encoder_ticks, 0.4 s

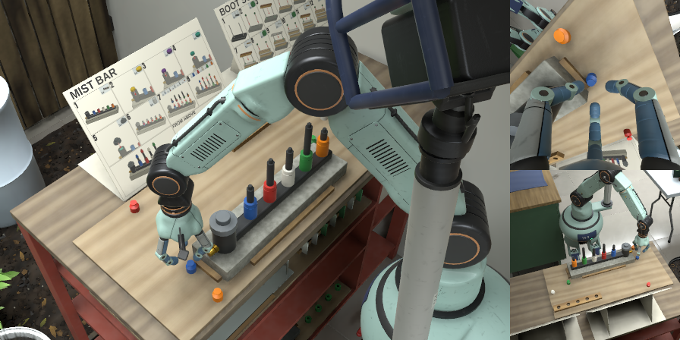R joints -32 30 104 -6 41 14, 402 264 85, -1 -1 -100, 92 39 -1, 37, tips 0 -27 146, 23 13 146, -23 13 146. Torso joints 291. Base. Camera -176 682 1082, 46 -51 -73, -74 -67 0
1679,2392,3232,1982,2513,2205,37,0,-27,146,23,13,146,-23,13,146,291,0,0,2048

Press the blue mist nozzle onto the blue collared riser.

1679,2414,3239,1975,2477,2243,37,0,-27,146,23,14,147,-23,13,147,291,0,0,2048
